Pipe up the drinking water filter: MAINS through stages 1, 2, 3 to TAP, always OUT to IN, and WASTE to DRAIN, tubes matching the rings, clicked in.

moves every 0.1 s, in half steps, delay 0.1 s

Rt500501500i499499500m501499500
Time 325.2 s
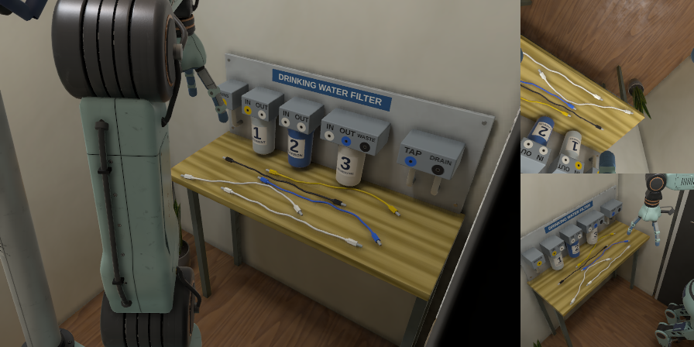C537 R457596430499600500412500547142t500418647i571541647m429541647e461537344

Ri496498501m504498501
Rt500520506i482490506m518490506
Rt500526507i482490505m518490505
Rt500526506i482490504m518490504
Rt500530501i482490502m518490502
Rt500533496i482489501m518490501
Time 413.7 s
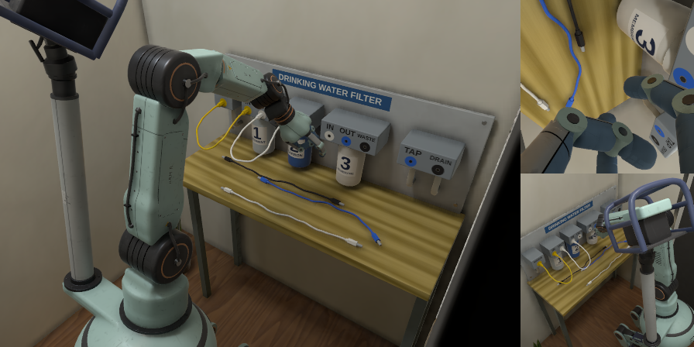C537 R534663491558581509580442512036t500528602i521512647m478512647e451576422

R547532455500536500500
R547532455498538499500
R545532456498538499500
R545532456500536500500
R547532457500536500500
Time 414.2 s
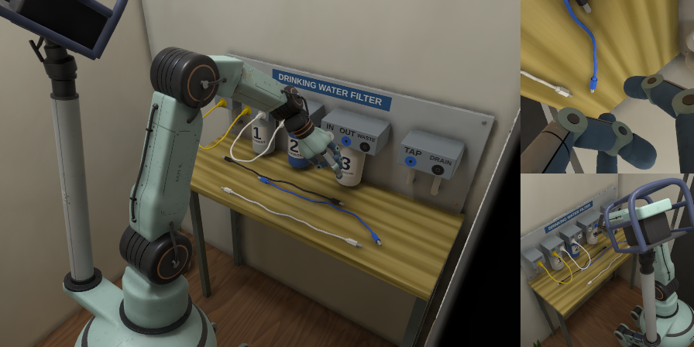C537 R547672478557581488580442483036t500528602i521512647m478512647e459580430

R547534457500536500500
R547536457500536500500
R546534459500536500500
R546536459500536500500
R545536461500536500500
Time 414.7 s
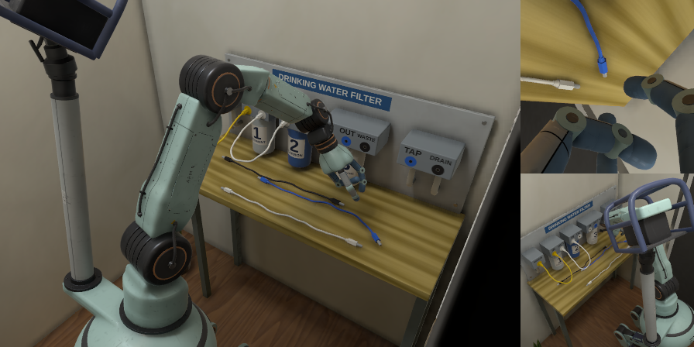C537 R559681466549582470569443457036t500528602i521512647m478512647e471587437

R545538461500536500500
R542542464500534500500
R536542469500532500500
R526536477500526500500
R516528487500518500500
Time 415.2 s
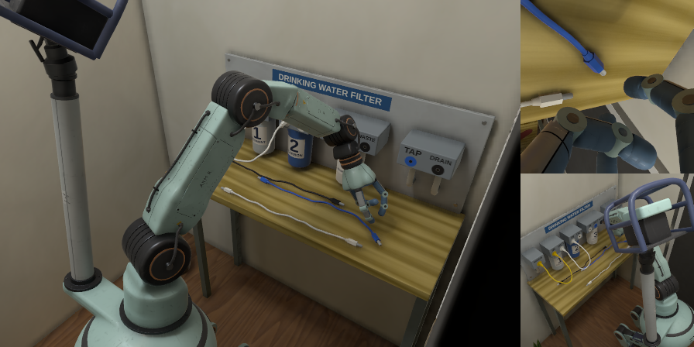C537 R570692455535582456552443436036t500528602i521512647m478512647e486598442

R509520494500512500500
hold
hold
hold
R498516499
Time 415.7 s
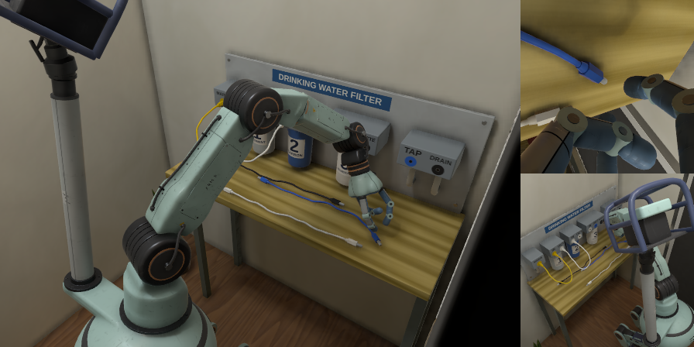C537 R573697453531582452545443431036t500528602i521512647m478512647e490602444

R498532499500498497500
R498540499
R498540499
R500534500
R500526500
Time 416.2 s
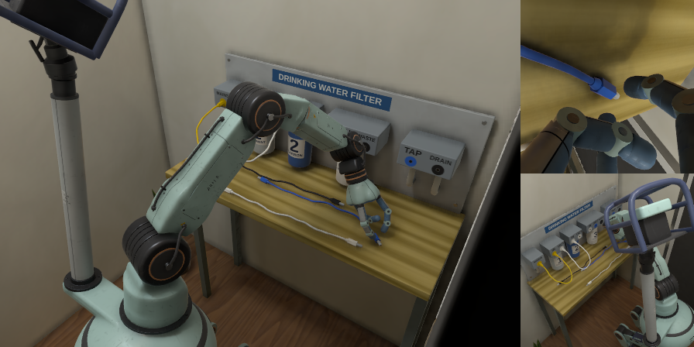C537 R572704453532582452545442432036t500528602i521512647m478512647e492604445

R500514500
hold
R500500500
hold
Ri492495500m508496500
Ri487492495m513493495
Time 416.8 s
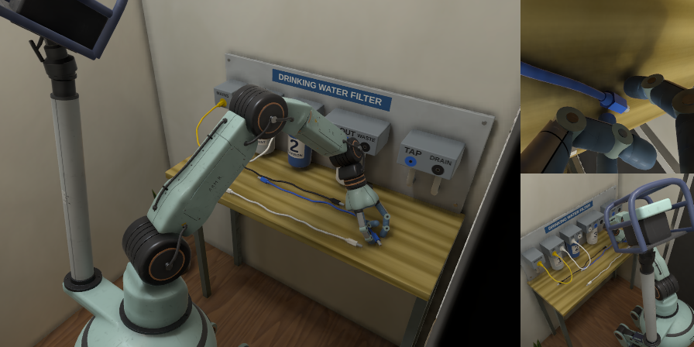C537 R572708453532582452545442432036t500528602i521512647m478512647e493606446

Ri486492494m514492494
Ri485491491m515491491
Ri485492491m515492491
Ri484494491
Ri485497492m515495491
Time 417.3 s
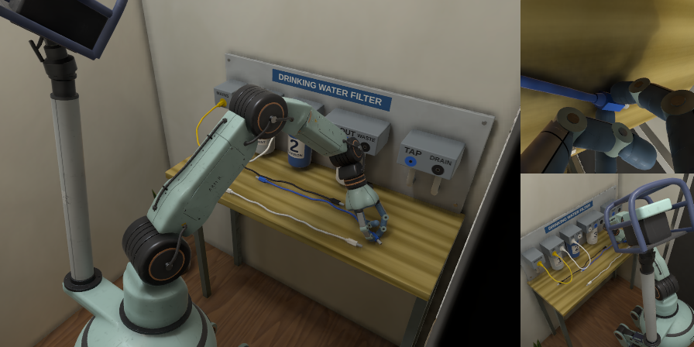C537 R572708453532582452545442432021t500528602i513504644m487505644e493606446

Rm515496492
Ri486498493
hold
hold
R500490500500490500500
R500480500500480500500
